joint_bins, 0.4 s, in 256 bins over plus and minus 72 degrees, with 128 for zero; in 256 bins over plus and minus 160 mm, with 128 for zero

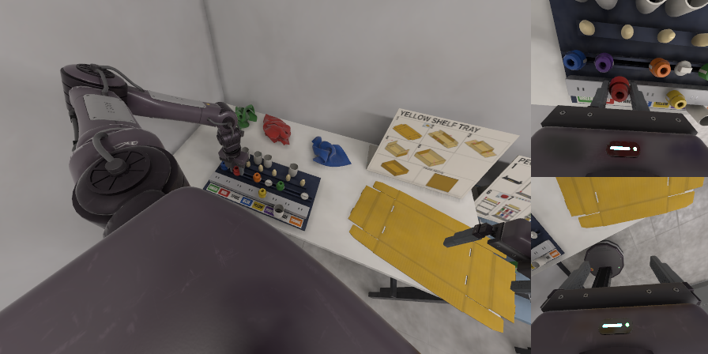R joints -45 134 48 113 -72 24 149, 452 -239 1140, 0 0 -100, 0 -100 0, 110. L joints 86 86 -119 103 -58 -7 125, 343 455 896, 0 0 -100, 35 -94 0, 37. Torso joints 845. Base. Head 44 57. Camera 107 50 1542, 39 38 -84, 69 -72 0

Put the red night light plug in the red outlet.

127 128 128 127 128 128 128 255 122 140 126 133 135 125 119 64 128 128 128 128 128 128
